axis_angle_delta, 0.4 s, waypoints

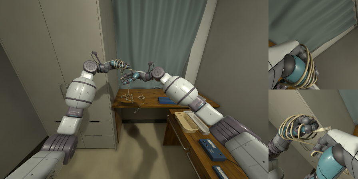R 813 76 572, -31 88 -36, 93 35 5, 60, tips 21 18 153, 30 98 154, 6 98 155. L 857 49 674, -10 -99 -9, -99 10 -3, 0, tips 14 -50 153, 30 -60 154, 6 -63 154. Base. Head 0 23. Camera 179 0 769, 92 0 -39, 0 -100 0

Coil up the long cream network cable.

right position: 0.1 -0.7 -0.5; rotation: 0.75 0.66 -0.06 7.6; gripper: 6.4; thumb: 0.0 0.0 0.0; index: -0.8 0.9 -0.1; middle: 0.0 0.0 0.0
left position: -0.3 0.1 0.7; rotation: 0.83 0.47 0.29 2.8; thumb: 1.0 -3.1 -1.3; index: -0.2 1.8 -0.9; middle: 0.1 1.0 -0.5
base: 0.0 0.0 0.0
